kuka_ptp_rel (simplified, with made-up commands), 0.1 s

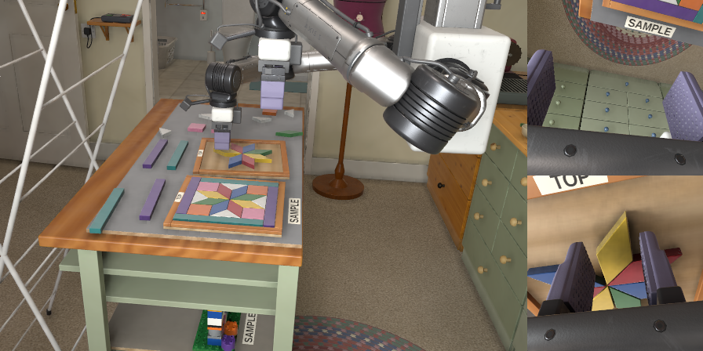R joints 78 17 -81 89 79 -96 68, 540 -23 910, 0 0 -100, 3 -100 0, 41. L joints 114 68 -85 111 109 -112 47, 420 369 1156, 0 0 -100, 0 -100 0, 94. Torso joints 270. Base. Camera 431 1311 1419, 0 -91 -41, -100 -2 5

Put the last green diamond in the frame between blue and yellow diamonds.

R: PTP_REL {A1 -0.15, A2 1.93, A3 0.39, A4 3.07, A5 0.29, A6 -0.52, A7 1.85}
L: PTP_REL {A1 0.00, A2 -0.02, A3 0.00, A4 -0.05, A5 -0.03, A6 0.00, A7 -0.04}
